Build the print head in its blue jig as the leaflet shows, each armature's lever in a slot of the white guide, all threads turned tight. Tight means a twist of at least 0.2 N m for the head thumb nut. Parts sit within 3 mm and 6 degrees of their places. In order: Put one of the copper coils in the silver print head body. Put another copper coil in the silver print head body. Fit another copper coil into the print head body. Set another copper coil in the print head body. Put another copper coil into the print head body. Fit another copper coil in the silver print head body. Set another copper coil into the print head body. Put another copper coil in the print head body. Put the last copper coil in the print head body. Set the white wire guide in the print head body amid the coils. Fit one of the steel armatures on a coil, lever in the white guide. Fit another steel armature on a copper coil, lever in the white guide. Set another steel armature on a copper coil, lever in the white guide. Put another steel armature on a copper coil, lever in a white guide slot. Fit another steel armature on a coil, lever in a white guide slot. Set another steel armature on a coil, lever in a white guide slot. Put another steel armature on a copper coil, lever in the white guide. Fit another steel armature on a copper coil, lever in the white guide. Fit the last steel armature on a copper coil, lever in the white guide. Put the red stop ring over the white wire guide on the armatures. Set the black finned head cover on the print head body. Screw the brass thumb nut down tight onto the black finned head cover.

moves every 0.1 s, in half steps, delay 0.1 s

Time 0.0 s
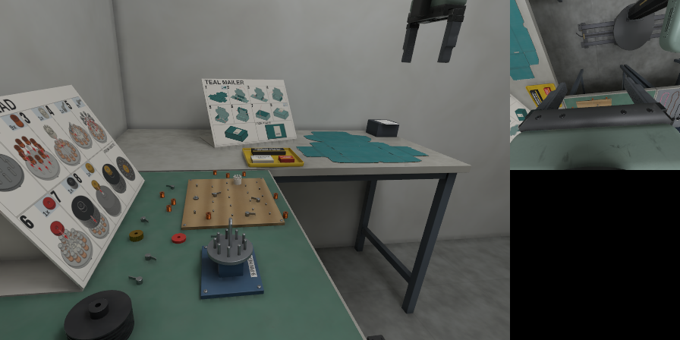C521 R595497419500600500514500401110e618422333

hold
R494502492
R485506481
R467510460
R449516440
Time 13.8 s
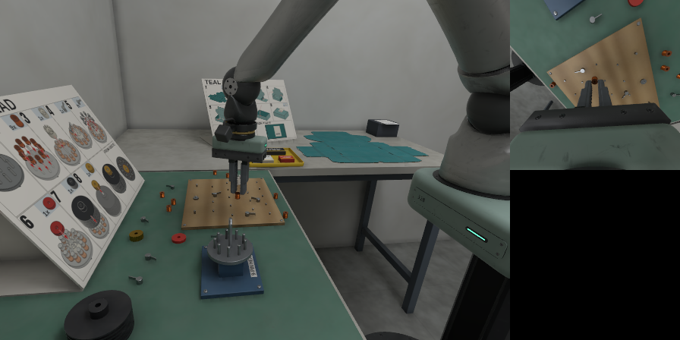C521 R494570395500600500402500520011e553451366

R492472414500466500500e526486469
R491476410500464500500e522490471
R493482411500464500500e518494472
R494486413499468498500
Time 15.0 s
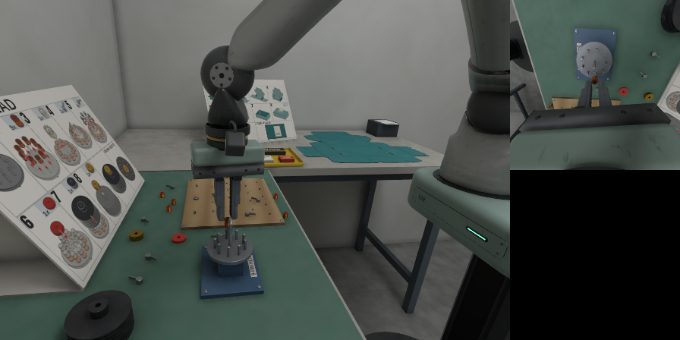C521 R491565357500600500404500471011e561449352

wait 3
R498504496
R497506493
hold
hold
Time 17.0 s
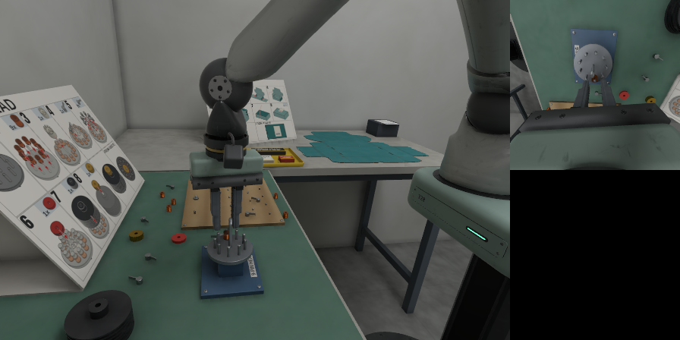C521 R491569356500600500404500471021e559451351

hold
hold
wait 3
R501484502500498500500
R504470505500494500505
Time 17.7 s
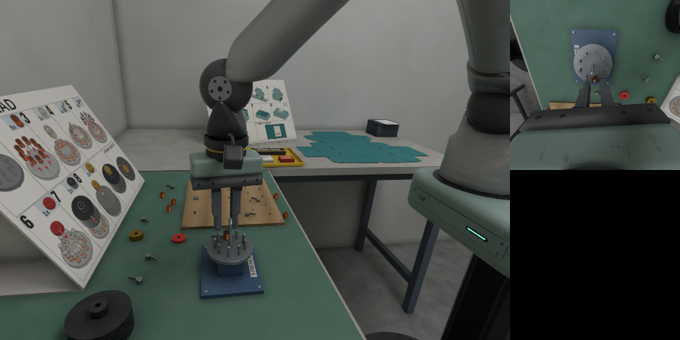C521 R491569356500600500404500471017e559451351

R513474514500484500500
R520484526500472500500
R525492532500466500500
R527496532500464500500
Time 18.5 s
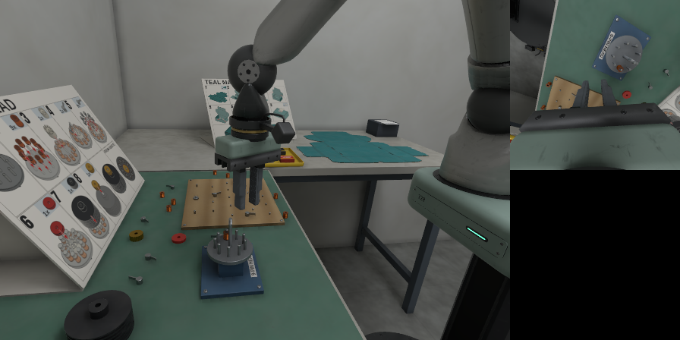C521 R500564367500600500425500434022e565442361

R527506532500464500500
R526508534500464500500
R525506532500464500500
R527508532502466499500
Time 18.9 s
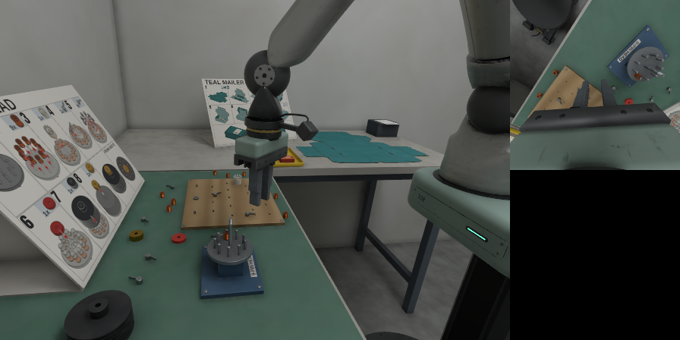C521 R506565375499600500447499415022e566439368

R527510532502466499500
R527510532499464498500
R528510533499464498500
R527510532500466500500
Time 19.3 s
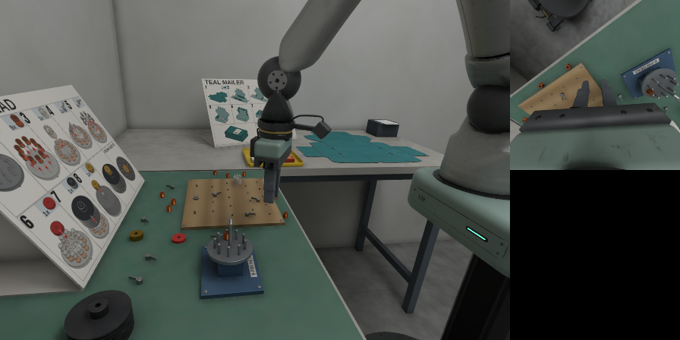C521 R512567382500600500472500404022e567437374

R527512532500466500500
R527514532500464500500
R525516532500464500500
R525516532500466500500
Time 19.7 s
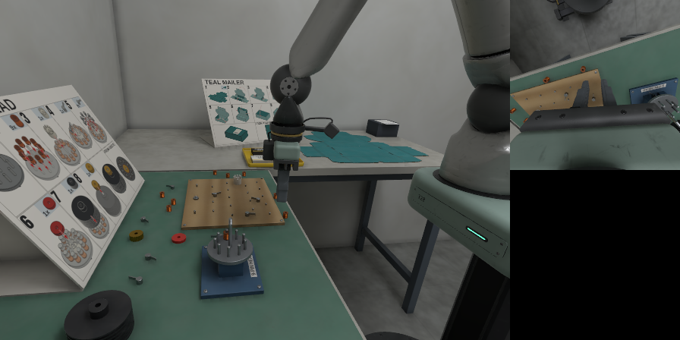C521 R519570389500600500499500400022e568436380

R523518527500470500500
R519518522500476500500
R513518514500484500500
R506514508500492500500
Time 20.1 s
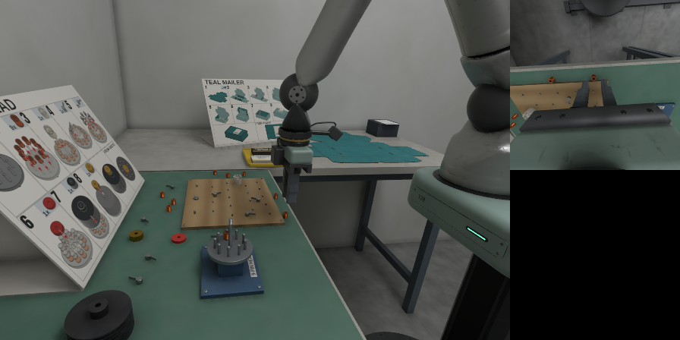C521 R523574395500600500520500402022e567436387

R502508504
R501504502
R500502500500500500500
R500500500
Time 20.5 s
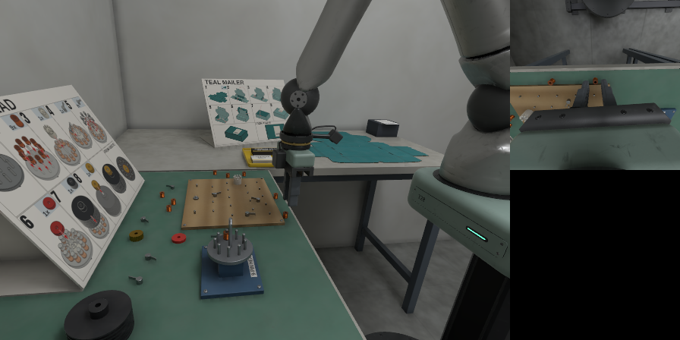C521 R524576395500600500522500403022e566437388

hold
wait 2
R500510500
R500520500
R498528501
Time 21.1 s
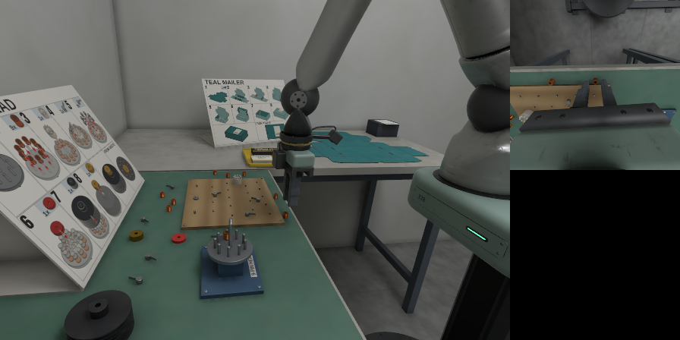C521 R524576395500600500522500403022e565437388

R497530499
R499524498
R502514499
hold
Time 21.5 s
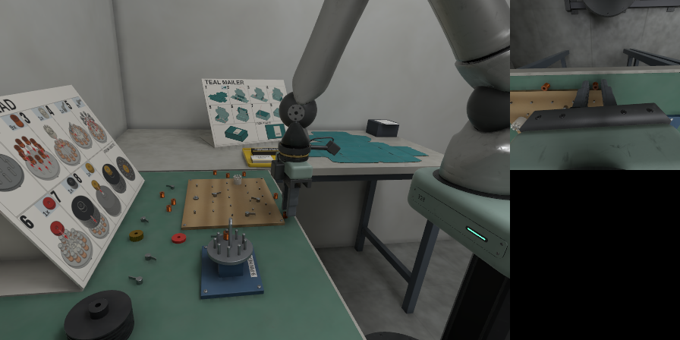C521 R524582395500600500522500403022e560441389

R500502500
R500500500500500500486
hold
hold
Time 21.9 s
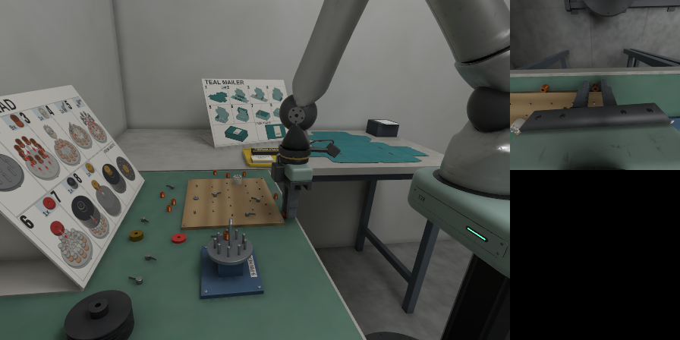C521 R524583395500600500522500403020e559442389

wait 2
R500500500500500500497
R500500500500500500497
R500500500500500500497
R500500500500500500497
R500498500
R497484499500498500500
R495468494500494500500
R483460477500482500500
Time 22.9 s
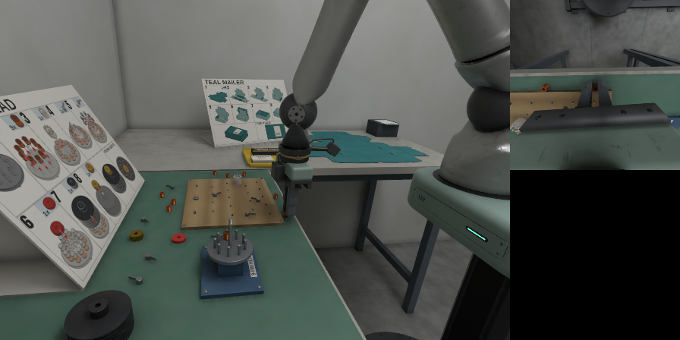C521 R524582395500600500523500403011e561441389

R472460462500470500500
R469464455500466500500
R466468454500464500500
R465474452500464500500
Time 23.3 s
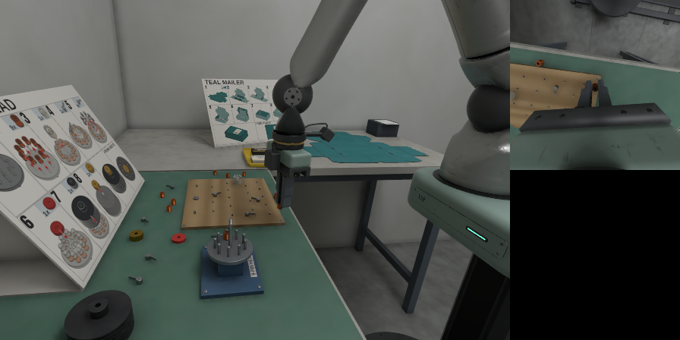C521 R518573388500600500541500409011e565437385

R465478452500464500500
R465480452500464500500
R465482452500464500500
R465484450500464500500
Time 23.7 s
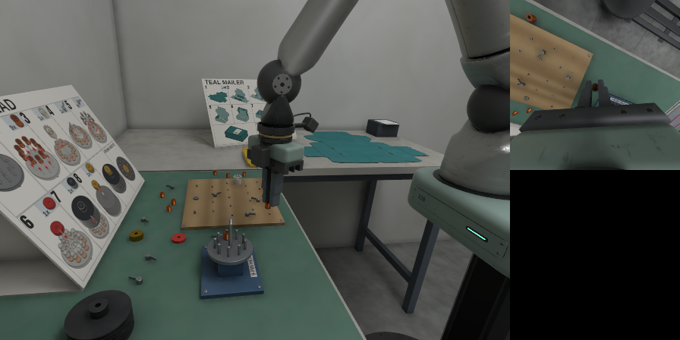C521 R511568377500600500565500424011e565437382

R465484450500464500500
R465488450500464500500
R466492449500464500500e485514481
R469498455500468500500
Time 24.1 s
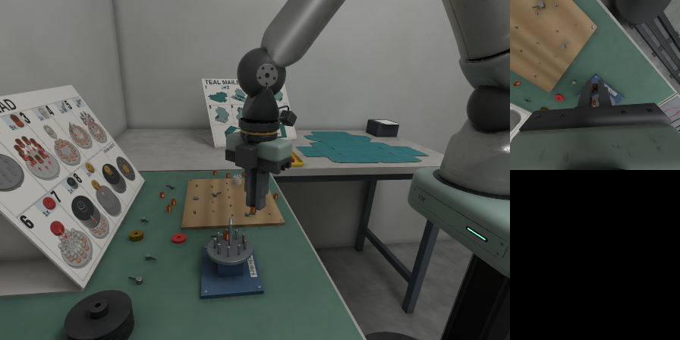C521 R503564366500600500584500445011e563439380

R474502461498476501500
R483508472498484501500
R490510483501492502500
R494508492
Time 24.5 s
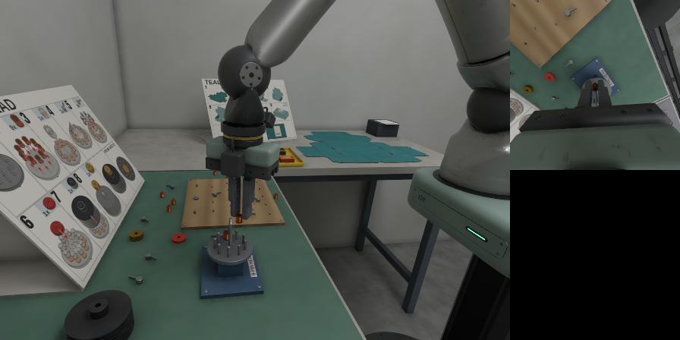C521 R497565358500600500593500463011e559443377

R497504497500498500500
hold
hold
hold
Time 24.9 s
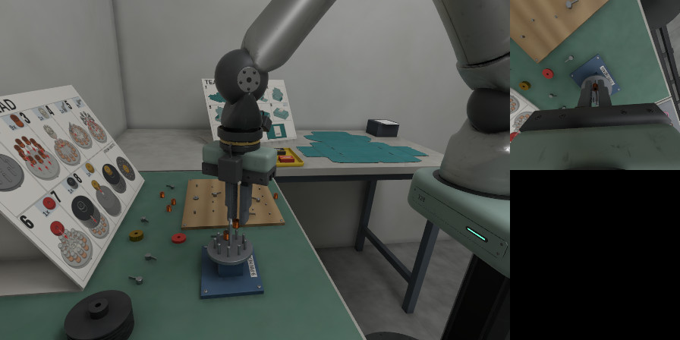C521 R496566356500600500594500465011e558444376

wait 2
R502502499
R502504499
R500506500
R500508500
R500508500
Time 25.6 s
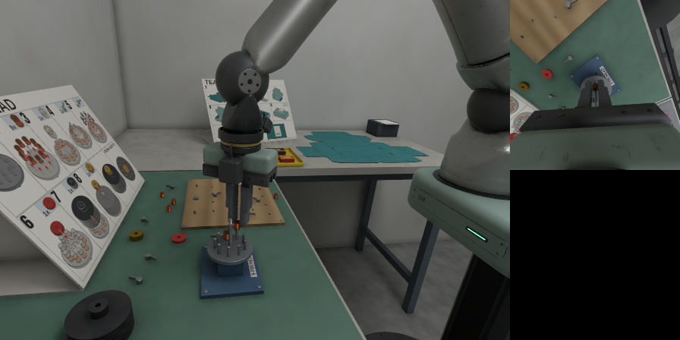C521 R496566356500600500593500465011e558444376

R500508500
hold
hold
hold
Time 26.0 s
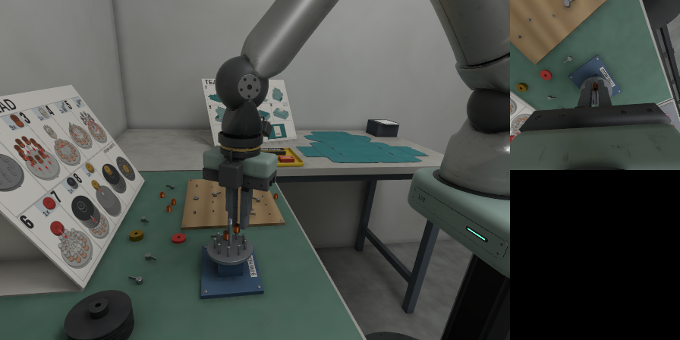C521 R496568356500600500593500465011e557445376

R500506500
R500510500
R500512500
R501510502500500500506
hold
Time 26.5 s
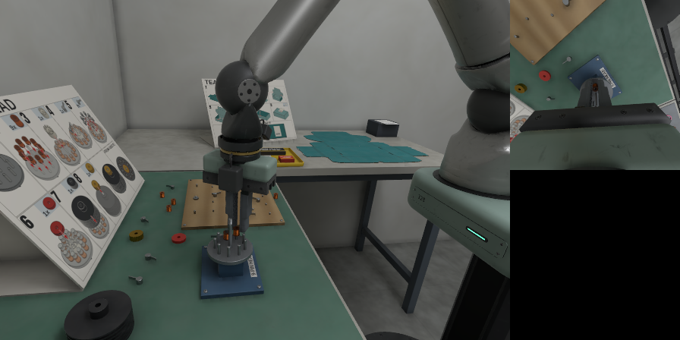C521 R496570356500600500593500465011e556446375

hold
hold
hold
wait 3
R498484501500502500500
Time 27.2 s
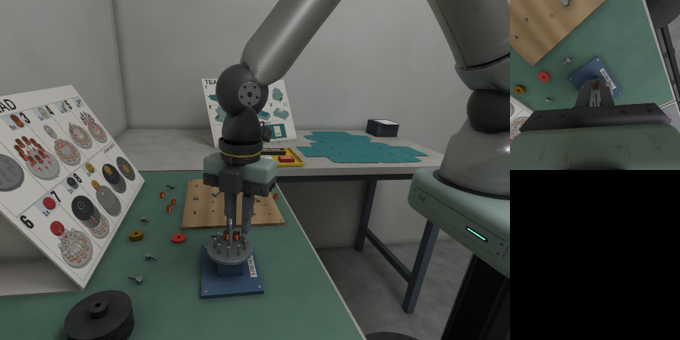C521 R496570357500600500593500464017e556446375

R494468505500506500505
R479472521500518500500
R463484534500530500500
R456492539500536500500
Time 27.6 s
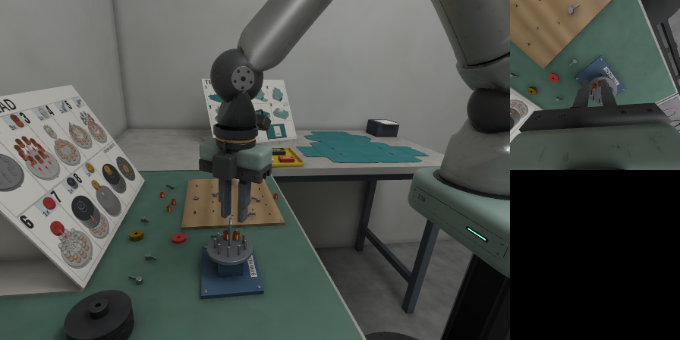C521 R493565360500600500589500455022e557444376

R457498541500538500500
R454502540500538500500
R455502542500538500500
R455504542500538500500
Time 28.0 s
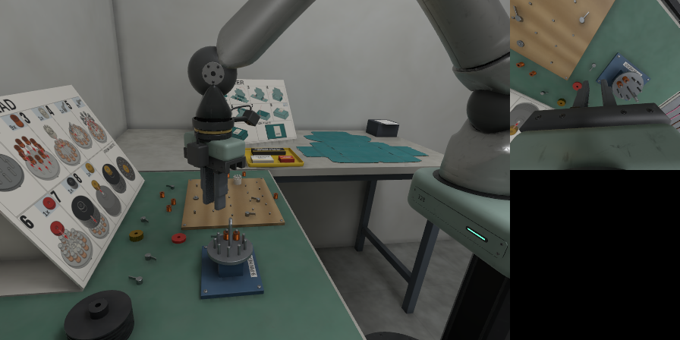C521 R483565369500600500573500431022e553448378

R455506542500536500500
R454508540500536500500
R454508540500538500500
R455510542500538500500
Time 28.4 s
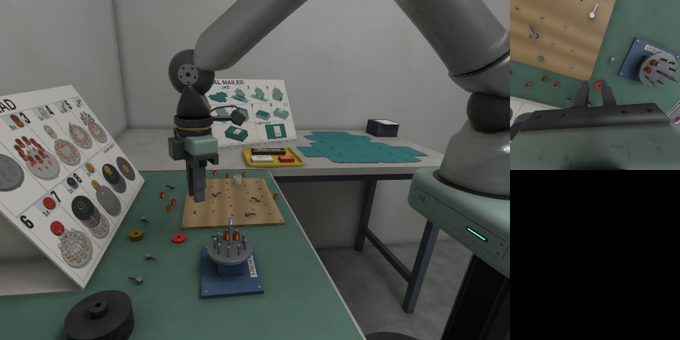C521 R473566378501600500550500413022e547454380

R455512542501538502500
R455512542501538502500
R456514539500536500500
R457516541500536500500
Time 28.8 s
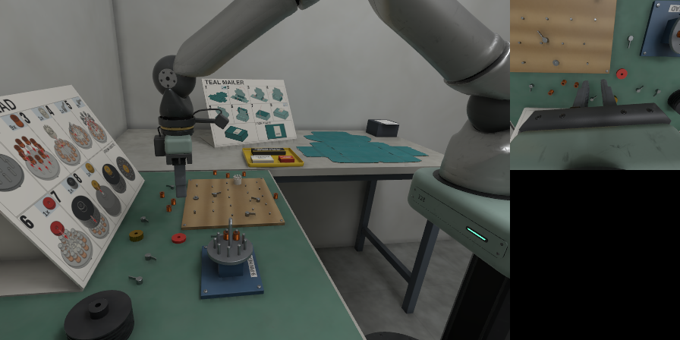C521 R463569387500600500523500403022e541462382

R456518539501536502500
R461520535501532502500
R469520529500526500500
R479518521500518500500
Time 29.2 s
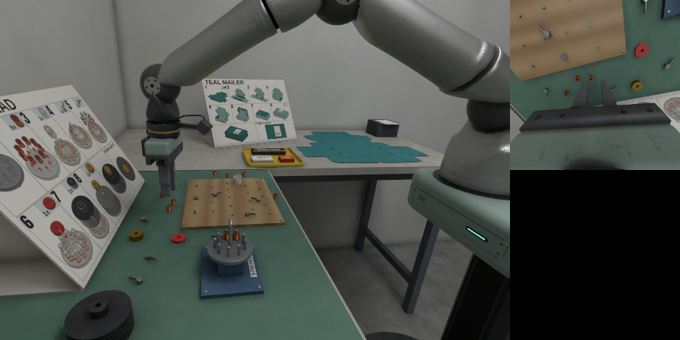C521 R454573395500600500497500400022e535472385

R487516510500510500500
R495510504
R499504503
hold
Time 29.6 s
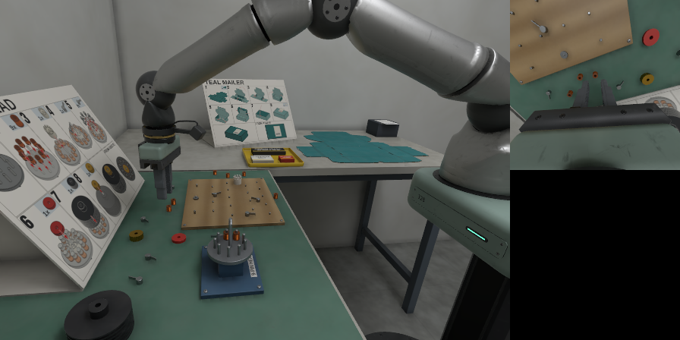C521 R452576398501600500490500400022e532478386

hold
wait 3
R499510498
R499520498
R499528498
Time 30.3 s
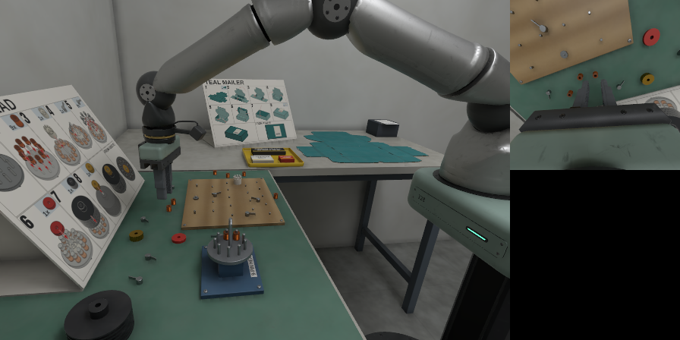C521 R452576398500600500490500400022e532478386

R499530498
R500524500
R500514500
R500508500
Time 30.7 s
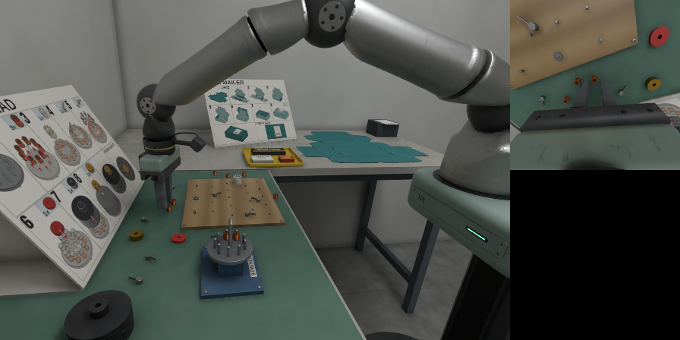C521 R451582397500600500490500400022e531482386

hold
hold
R500498500500502500486
hold
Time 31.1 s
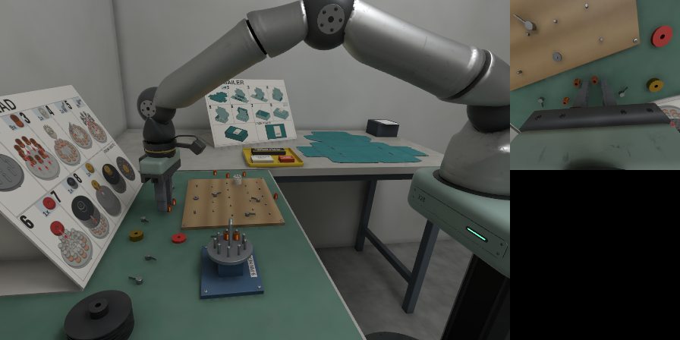C521 R451583397500600500490500400022e531482386

R500500500
hold
hold
R500500500500500500497
R500500500500500500497
R500500500500500500504
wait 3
R503484497500500500505
R509466490500502500500
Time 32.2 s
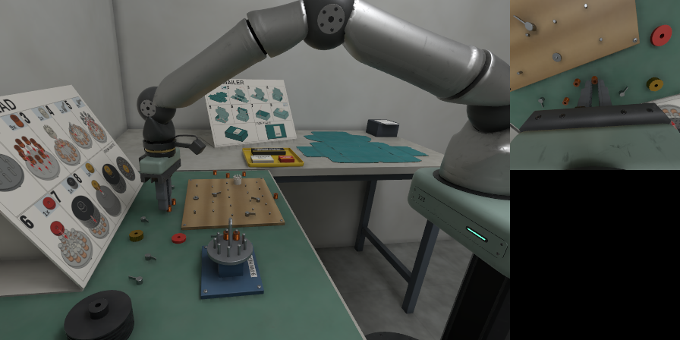C521 R451583397501600500489500401011e531482386

R527454466500510500500
R546450440500518500500
R556452425500522500500
R561460420500522500500
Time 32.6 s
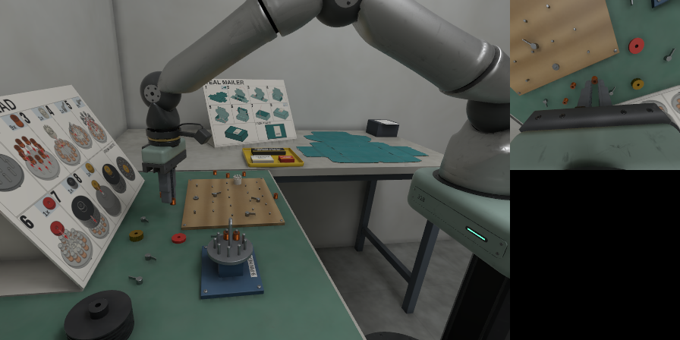C521 R457574390500600500482500402011e536471381

R564468417500524500500
R565472416500524500500
R564476417499524498500
R564482419499522498500
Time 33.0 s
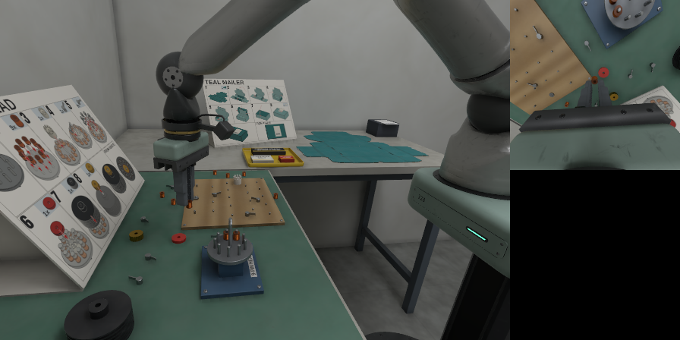C521 R471566372499600500465500406011e547457369

R558492428502520499500
R548500441502516499500
R531506462499510498500
R518510481
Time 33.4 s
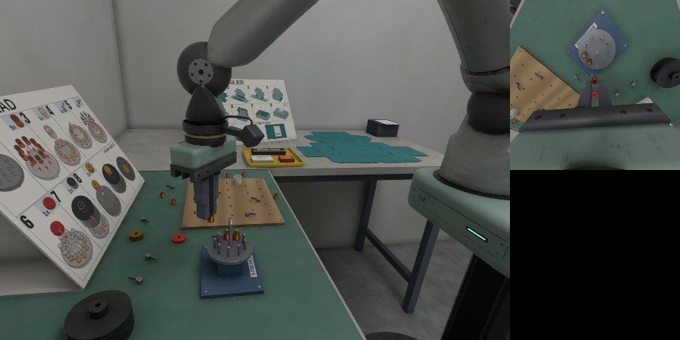C521 R484564356500600501451500413011e556450360

R506508493
R503504497
hold
hold
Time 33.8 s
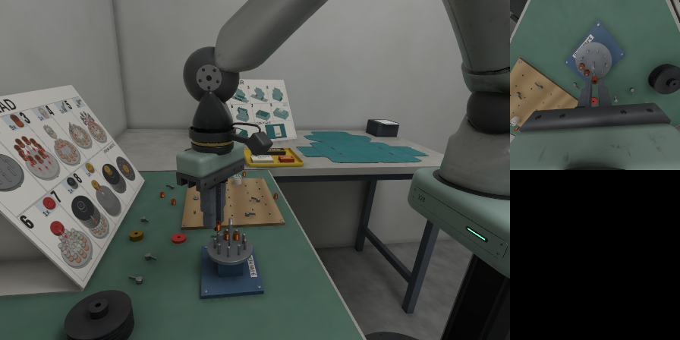C521 R486566353500600500449500414011e556450359

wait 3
R500502500
R500506500
R500506500
R500506500
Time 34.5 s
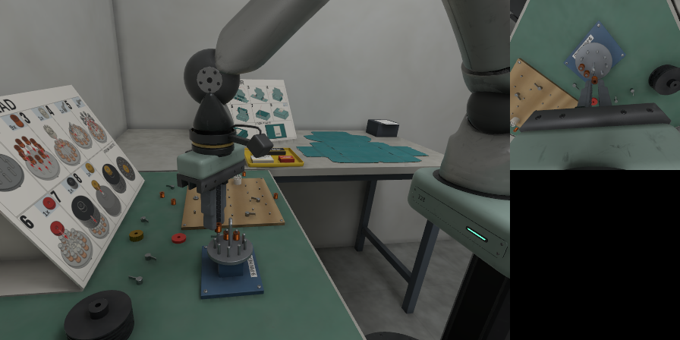C521 R486566353500600500449500414011e556450359

R500508500
R500508500
hold
R500502500
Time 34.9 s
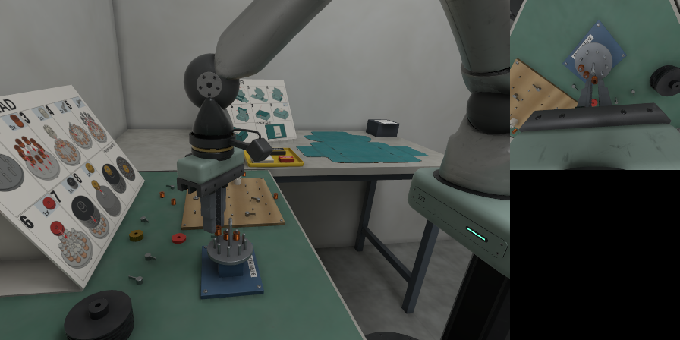C521 R486568353500600500449500414011e555451359

hold
hold
R500506500
R500512500
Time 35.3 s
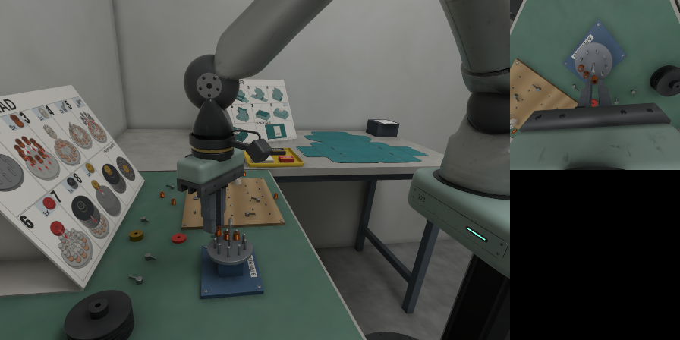C521 R486568353500600500449500414011e555451359

R500512500
R500508500500502500510
R500504500500502500506
hold
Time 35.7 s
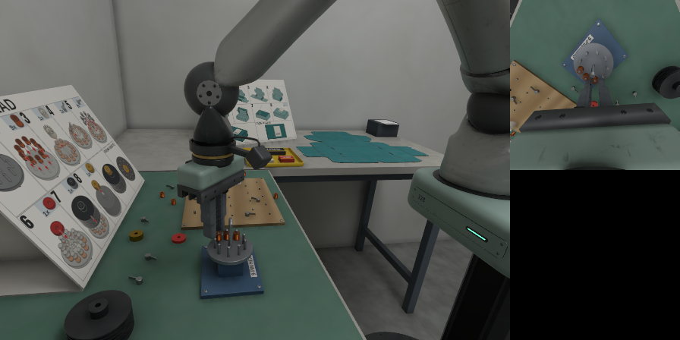C521 R486570353501600500448500414021e554452358

hold
hold
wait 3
R498486501
R494472507500496500505
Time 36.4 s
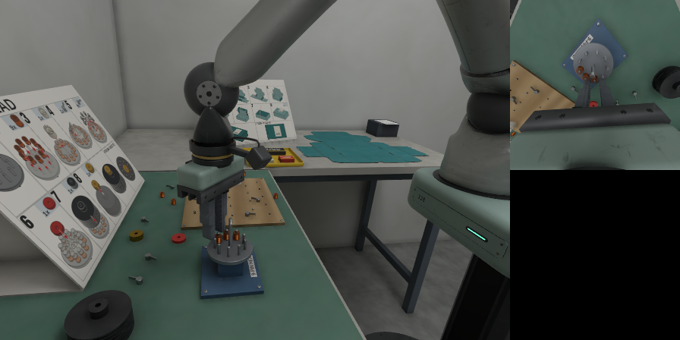C521 R486570353501600500448500414017e554452358

R478470534500488500500e498494516
R459480564500480500500
R447492583500476500500
R446500585500476500500
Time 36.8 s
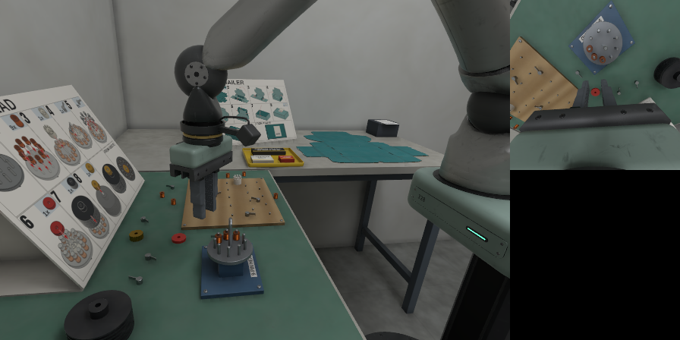C521 R480565363500600500458500409022e553452362

R445508584500474500500
R443512584500474500500
R443514584500474500500
R445516584501474502500
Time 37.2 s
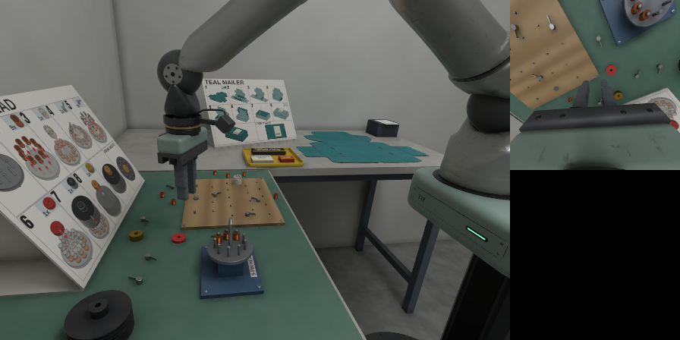C521 R467566382501600500477500403022e545458374

R447520583499476503500
R450524579498478501500
R456526568500480500500
R466526550501484502500
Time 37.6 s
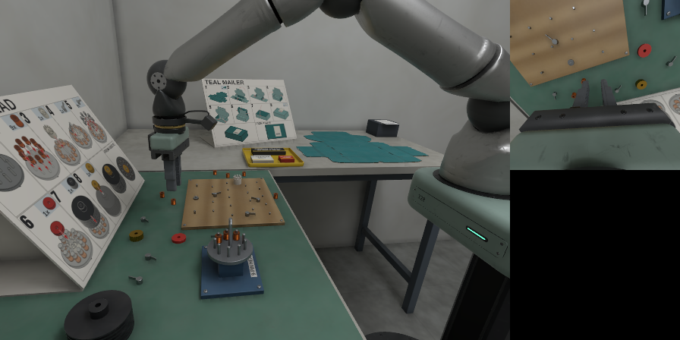C521 R456571400500600500495500400022e536470386

R479520531501490502500
R489516516
R495510504500498500500
hold
